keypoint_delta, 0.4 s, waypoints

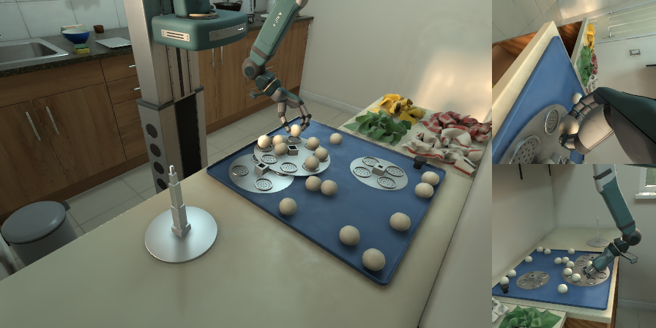R 178 437 816, 18 76 -63, 96 0 27, 33, tips 16 23 124, 22 71 125, 4 70 125. Base. Camera 494, 2 59 81, 100 -3 0

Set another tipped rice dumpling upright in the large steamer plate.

R499509502517498501489498494t499503500i500498500m500498499 B500500500
